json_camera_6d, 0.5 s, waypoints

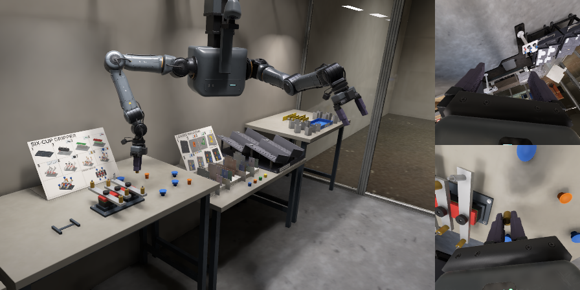R -424 123 1784, -8 99 15, 14 -14 98, 17. L 575 -114 1412, 45 89 1, 85 -44 30, 94. Base. Camera 1658, 5 -95 -31
{"right": {"position": [-0.424, 0.123, 1.784], "rotation": [-0.988, -0.097, 0.124, 0.136, -0.137, 0.981], "gripper": 0.017}, "left": {"position": [0.575, -0.114, 1.412], "rotation": [-0.268, 0.127, 0.955, 0.850, -0.436, 0.297], "gripper": 0.094}, "base": [0.000, 0.000, 0.000]}

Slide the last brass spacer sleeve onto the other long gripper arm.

{"right": {"position": [-0.506, 0.106, 1.721], "rotation": [-0.988, -0.095, 0.124, 0.131, -0.074, 0.989], "gripper": 0.000}, "left": {"position": [0.576, -0.114, 1.412], "rotation": [-0.269, 0.127, 0.955, 0.849, -0.436, 0.297], "gripper": 0.094}, "base": [0.000, 0.000, 0.000]}
